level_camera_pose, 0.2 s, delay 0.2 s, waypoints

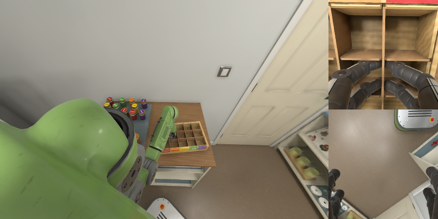R 507 605 -69, 0 100 0, -74 0 67, 126, tips 18 -74 147, 18 74 147, -18 74 147, -18 -74 147. L 31 753 439, 0 100 0, -100 0 -8, 1, tips 19 8 146, 18 -9 146, -18 -9 146, -18 8 146. Base. Head 42 47. Camera 1670, 0 73 68, 100 0 0
R627651233500600500426500567126t500500500i500500500m500500500r500500500 L508688360500600500400500492001t500500500i500500500m500500500r500500500 B500500500 E500500

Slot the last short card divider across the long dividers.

L508689360500600501400501492006t500504500i500497500m500497500r500503500 B501499499 E499500
